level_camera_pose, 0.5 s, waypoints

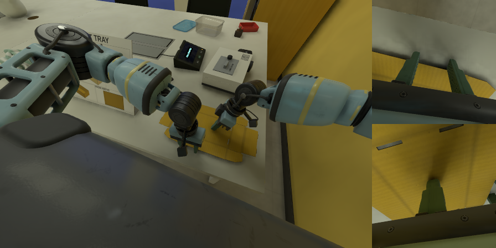R 124 463 276, -35 94 -3, -33 -15 -93, 0. L 11 462 182, 6 99 -12, -93 10 36, 49. Camera 1229, 0 85 53, 100 0 0
R531616319465594497467485407000 L503615296506599488407510536049

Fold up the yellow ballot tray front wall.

R531619318466594496467484407000 L503611298516598485414521545049
